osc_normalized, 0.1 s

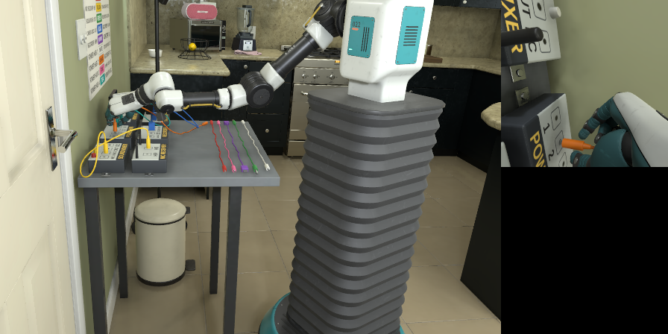R 597 -563 927, 5 -68 -73, 99 -3 10, 7, tips 15 31 125, 15 63 126, 7 43 74, -10 40 64, -22 39 59. Base. Camera 1085 909 1338, -55 -76 -34, -82 57 6

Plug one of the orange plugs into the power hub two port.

[-0.003, -0.002, 0.017, 0.000, 0.000, 0.000, 0.84, 0.000, 0.000, 0.000, 0.000, 0.000, 0.000, 0.000, 0.000, 0.000, 0.000, 0.000, 0.007, 0.000, 0.000, 0.000, 0.000, 0.000, 0.000]
